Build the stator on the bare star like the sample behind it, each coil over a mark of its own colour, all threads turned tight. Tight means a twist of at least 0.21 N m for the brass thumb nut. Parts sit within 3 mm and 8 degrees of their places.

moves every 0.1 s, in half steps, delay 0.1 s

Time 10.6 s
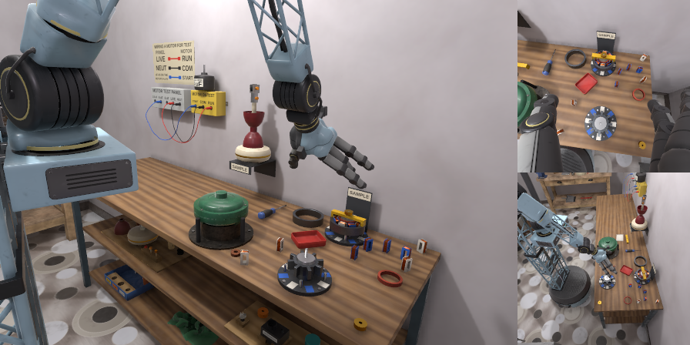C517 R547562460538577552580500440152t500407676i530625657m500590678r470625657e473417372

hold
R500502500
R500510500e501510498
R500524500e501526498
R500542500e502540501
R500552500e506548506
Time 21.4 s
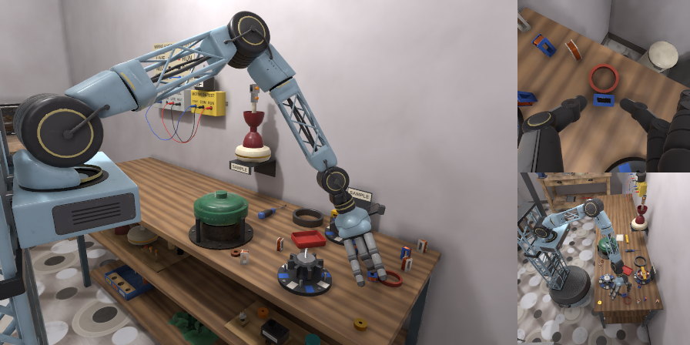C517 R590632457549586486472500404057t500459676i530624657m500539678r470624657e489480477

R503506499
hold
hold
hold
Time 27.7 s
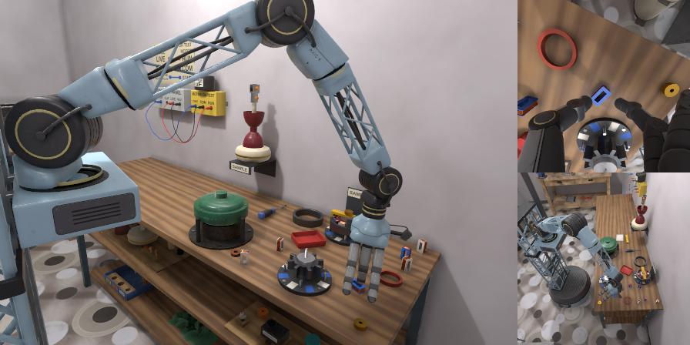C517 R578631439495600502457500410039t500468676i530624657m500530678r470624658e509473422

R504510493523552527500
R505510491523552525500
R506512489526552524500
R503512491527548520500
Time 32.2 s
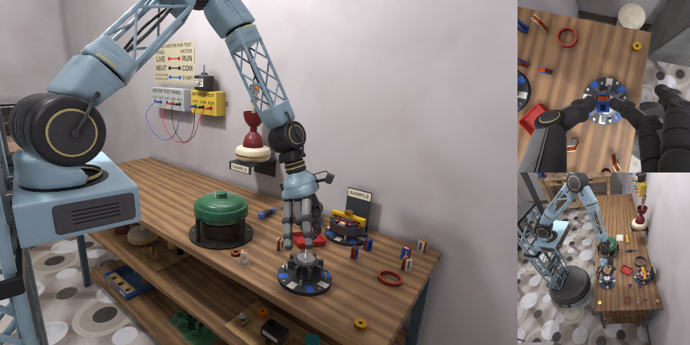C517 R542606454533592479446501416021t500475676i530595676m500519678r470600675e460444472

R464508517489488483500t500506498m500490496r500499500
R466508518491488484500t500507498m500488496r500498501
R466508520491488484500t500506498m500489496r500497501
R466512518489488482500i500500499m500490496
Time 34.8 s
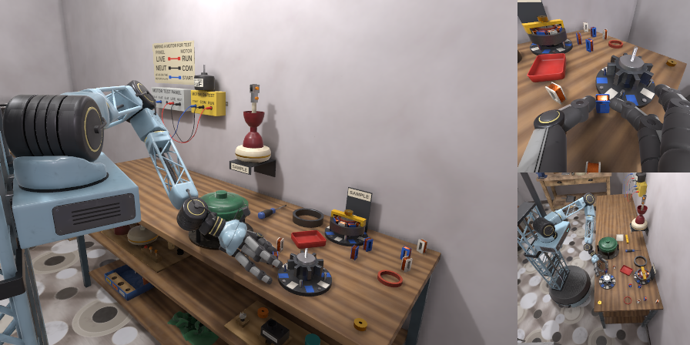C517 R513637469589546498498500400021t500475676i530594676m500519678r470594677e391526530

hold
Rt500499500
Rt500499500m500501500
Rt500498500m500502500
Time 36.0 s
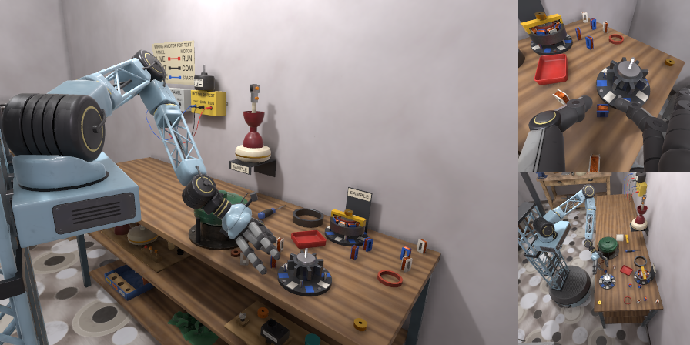C517 R513627469579562498498500400038t500468676i530622659m500530678r470621660e405498526

R504502499501500540500e625372427
R504506499501500540500i500505496
R502508501500500536500i500505496
R504508499501500528500i500503497
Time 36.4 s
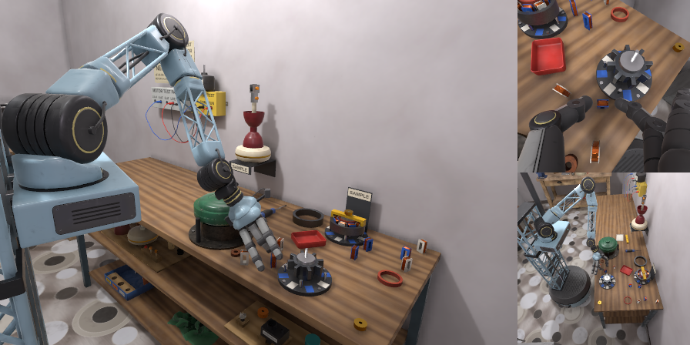C517 R513627469560580498498500400038t500468676i530622660m500530678r470624657e428473513

hold
Ri500502498
R497500501501500503500
hold
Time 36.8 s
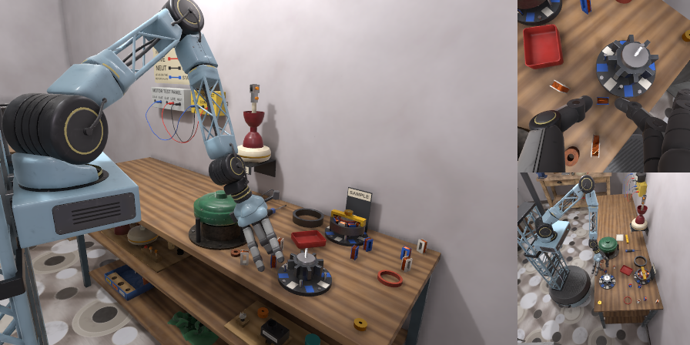C517 R514628469551586499498500400038t500468676i530622659m500530678r470624657e439465504

hold
hold
R500510500500496500500
R499522496500492500500
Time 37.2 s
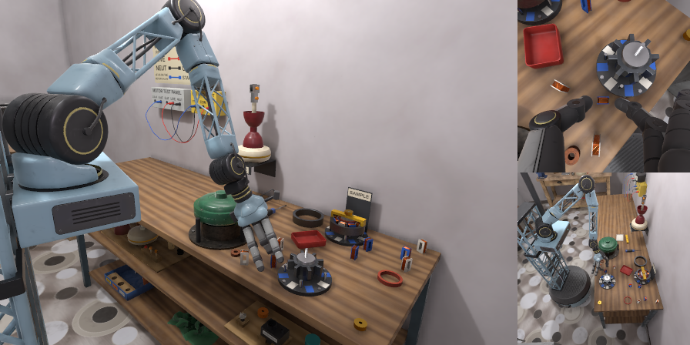C517 R513628469550587499498500400038t500468676i530623659m500530678r470624657e440464503

R501534496500492500500
R501536498t500502500i500502498m500498500e510542520
R500528500t500505500m500494500e505534516
R498516499t500505500
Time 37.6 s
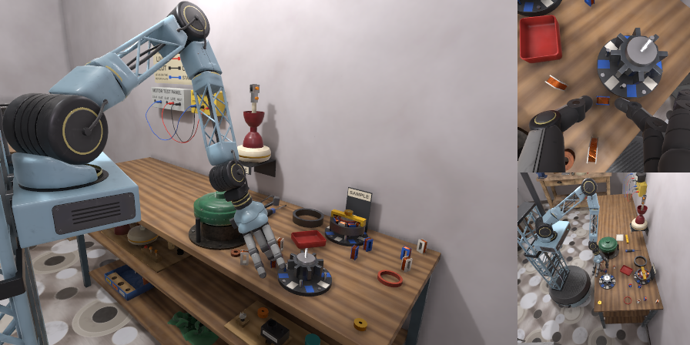C517 R514633468550587501502500400037t500469676i530623659m500529678r470624657e443470506

R500506500t500505500m500494500
Rt500505500m500494500
Rt500505500
Rt500506498i500501499m500490496r500499501
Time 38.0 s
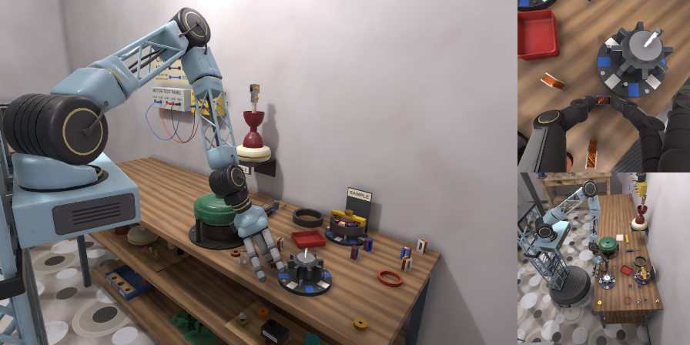C517 R514636468550587501502500400025t500474676i530622659m500522678r470624657e444473507

Rt500513495i500498502m500478491r500495504
R501498498t500517493i500494505m500473488r500493506
R501486496t500515494i500492506m500477490r500492506
R504470489499500502500i500492506r500492506
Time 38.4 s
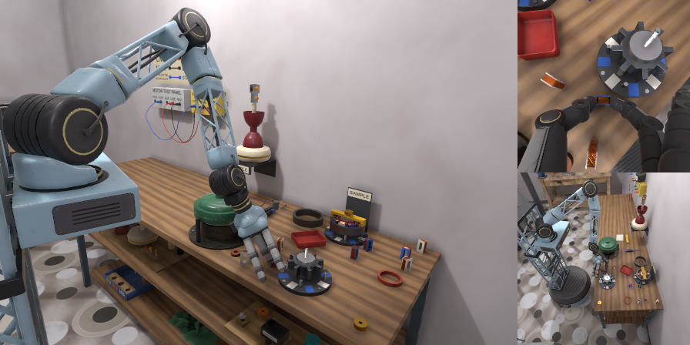C517 R513636468550587501502500400020t500477675i530619662m500520678r470620661e444473507

R511452474500498506500t500514495i500494504m500477491r500492506
R517444457499496510500r500492505e541420425
R524460443497496514500m500478491r500492505e559436421
R524484436497496516500i500503498r500492505e570462427
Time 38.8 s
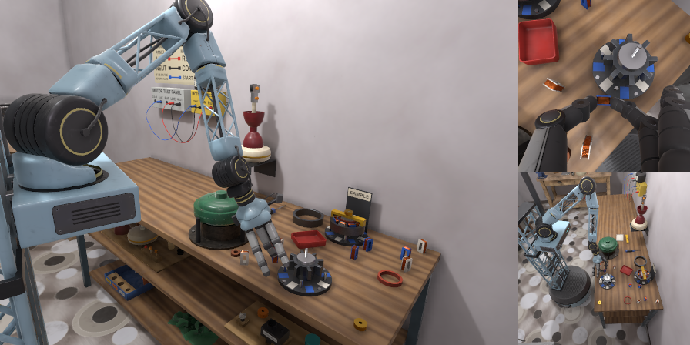C517 R515627464547588501504500400020t500477675i530606672m500520678r470610668e448462498

R523504445497496514500t500513495r500492505
R517512455498498512500
R508508475
R503504491
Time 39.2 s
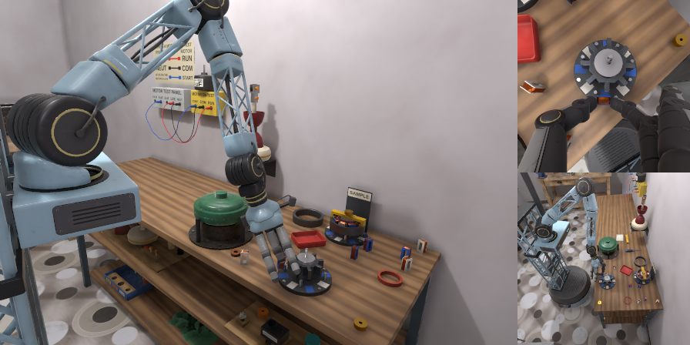C517 R520627452539592501506498400020t500477675i530605672m500520678r470601674e461457485

hold
R500500500
hold
hold
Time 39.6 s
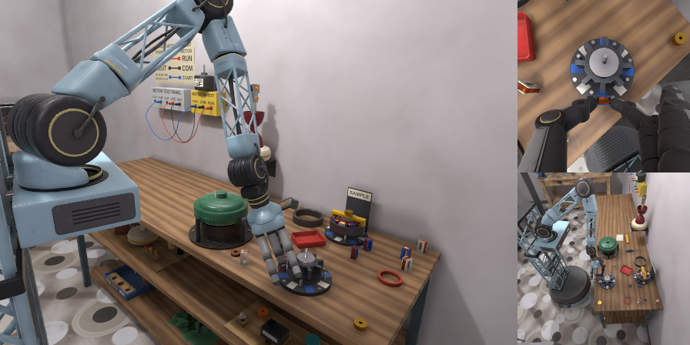C517 R520627451538593500506498400020t500477675i530605672m500520678r470600675e463457484

hold
R504502501503500499500
R508504503503500497500
R509504503
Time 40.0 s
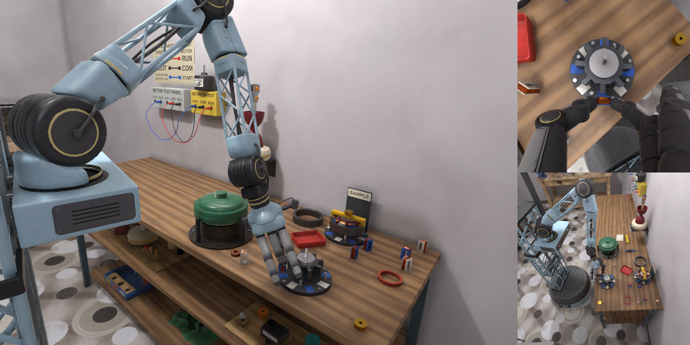C517 R521627451538592501506499400020t500477675i530605672m500520678r470600675e463457484

R508500503
R506498500
R506500500
R504506501501500498500
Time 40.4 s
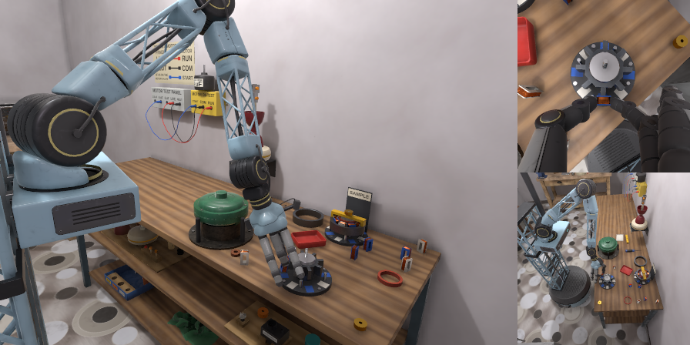C517 R522628452539592502506499400020t500477675i530606672m500520678r470600675e464458484

R502510501501500496500
R500510500501500490500
R501506498501500485500
R498504499500500481500
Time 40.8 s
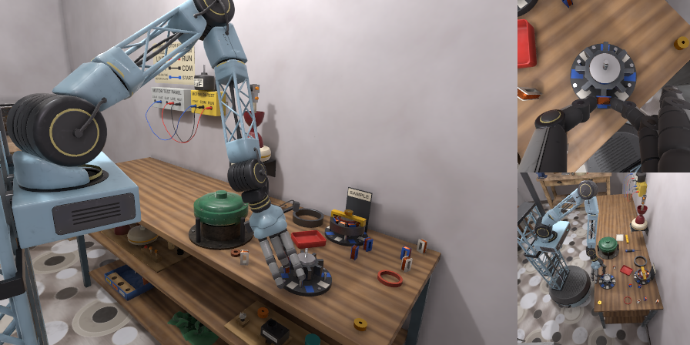C517 R523629452543590503506500400020t500477675i530606672m500520678r470600675e463461487

R500504500501502479500
R500502500501502485500
R503500499501500492500
hold
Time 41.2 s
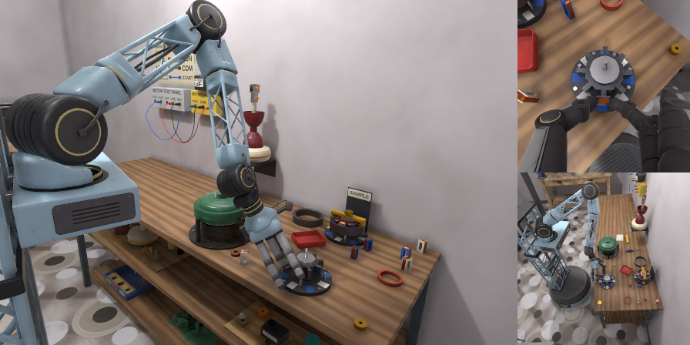C517 R523629452553585503505500400020t500477675i530606672m500520678r470600675e457469498

hold
hold
R506500500t500515495i500502498m500477491r500499500
R513500500
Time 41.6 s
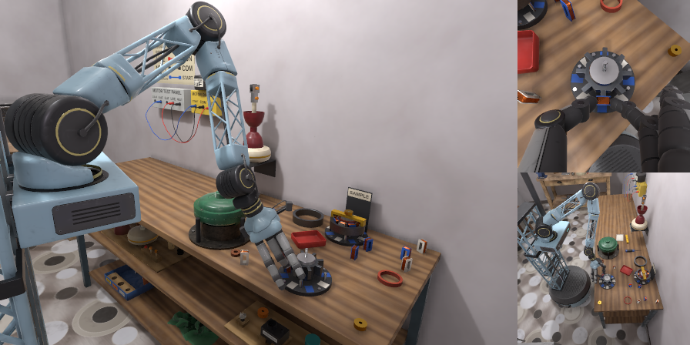C517 R523629452553585503506500400020t500476675i530606672m500520678r470600675e457470499

R516500501
R515500501m500478491r500497501e505500498
R510500501e503502499
Re502502501
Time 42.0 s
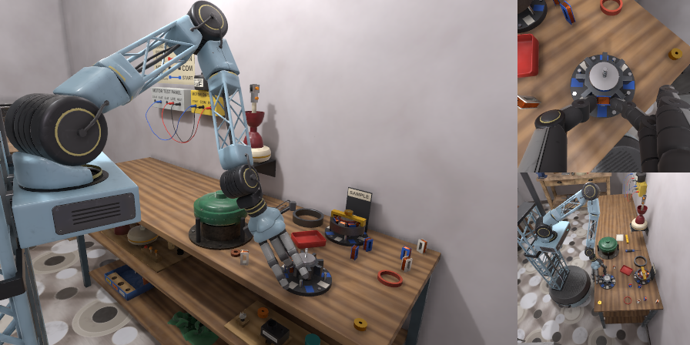C517 R526629452553585503506500400020t500477675i530602674m500520678r470597675e458470498

hold
R504502499t500510497i500505497m500483494r500499500
Rt500504499i500502499m500494498
Rt500499500i500501500m500501500r500501500
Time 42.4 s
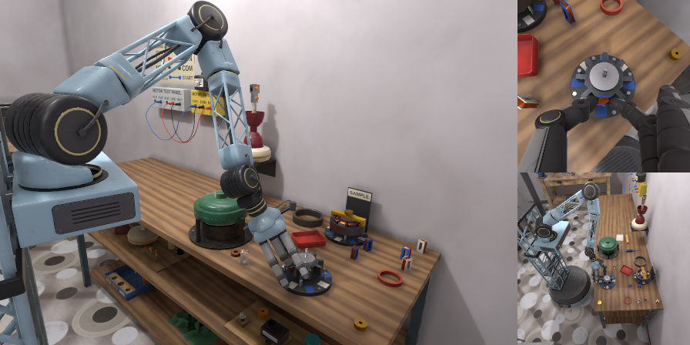C517 R526629452553585503506500400020t500477675i530602674m500520678r470595676e458470498

hold
Rt500499500i500499500
Rt500498500i500498501m500501500
Rt500495501i500504498m500504500r500505497
R502500501t500490501i500511493m500508500r500512493
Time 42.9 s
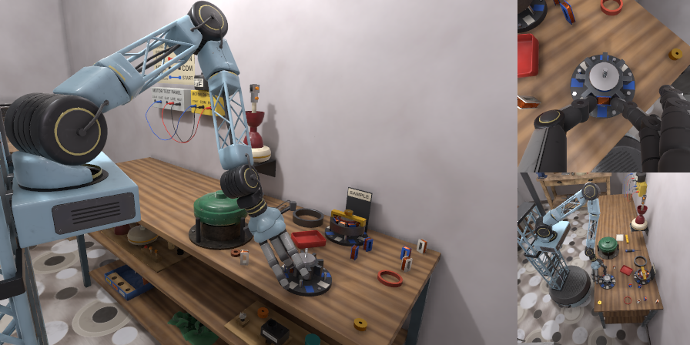C517 R526629452553585503506500400023t500476675i530601674m500522678r470596676e458470498

Rt500489501i500513491r500517490
Rt500487501i500511491m500508500r500519488
Rt500487502i500508494m500509501r500514490
Rt500486503i500514488m500510502r500509492
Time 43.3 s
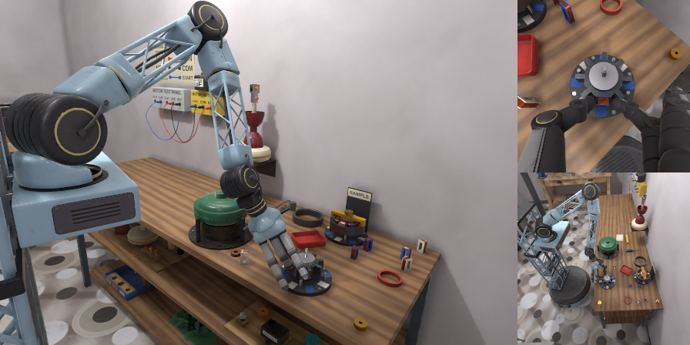C517 R526629452553585503506500400027t500474674i530610669m500524677r470611668e458470498

R505500504500500500500t500486503m500510502r500504496
Rt500486503m500509502r500503497
R507502504t500486503i500507494r500506495
Rt500485503m500509503
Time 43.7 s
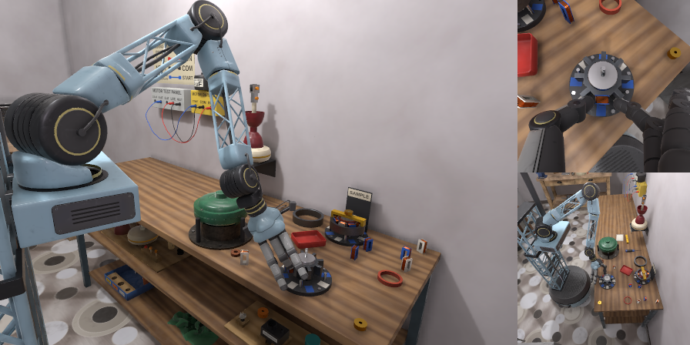C517 R525629451553585503506500400033t500471674i530619662m500527677r470618663e458470497

R507498504t500484503i500503497m500510503r500505496
R508480507i500504497r500503497
R512456508i500504496m500509502e480452478
R530430517501506498500t500486502i500503497e470426464
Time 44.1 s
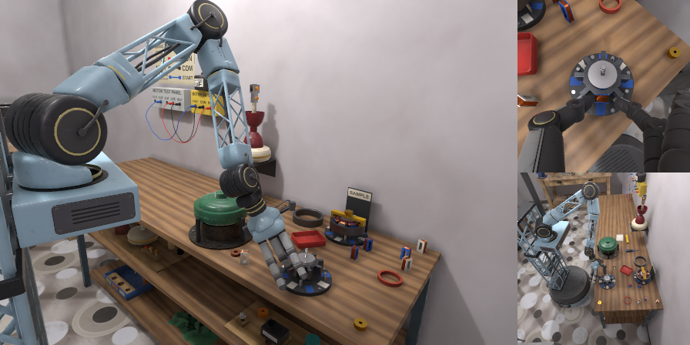C517 R525628451552585502506499400039t500468675i530621660m500530678r470623658e458468497

R542426521500514500500t500499500m500498499e466420457
R565440533500522500500t500515497i500497503m500482495r500497503
R581466541500528500500t500503499i500501500m500496499r500501500e501472473
R593486549500530500500t500503499m500499500e513500492
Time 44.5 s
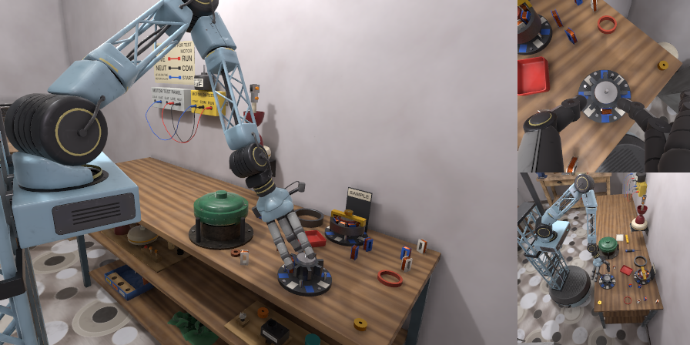C517 R533615456553585499498500400047t500461677i530624657m500531678r470624657e452454489

R596496548500532500500t500502500i500501499r500501499e519522507
R593500549501532498500t500506499m500493499r500499500e519536519
R595502550499532497500t500515496i500497503m500478493r500497503
R596506548499530497500t500502500i500501499m500501500r500502498
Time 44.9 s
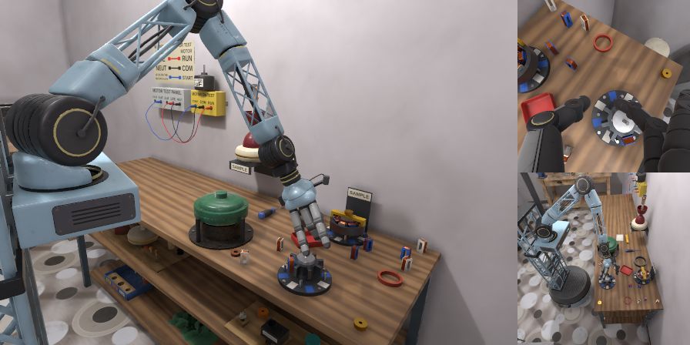C517 R552613465551585487475500403039t500466676i530624658m500528678r470623659e456457489

R596508548500530500500t500499501e520572541
R594514547501530498500e524584542
R591524548501530498500
R584542544499528497500m500502501
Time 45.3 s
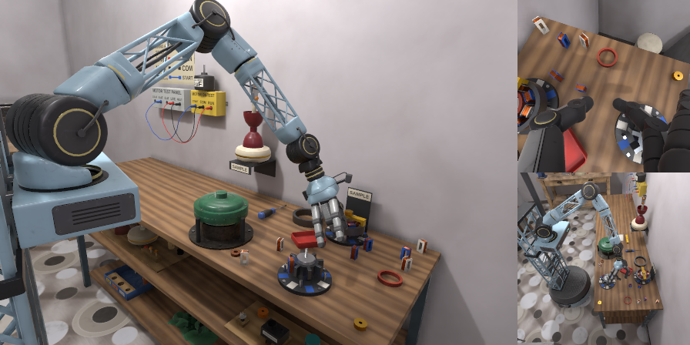C517 R569614473547585477457500410033t500470675i530624658m500526677r470624658e461470496

R573556534501522498500
R547558523501514498500
R522548510e510566520
R506526502
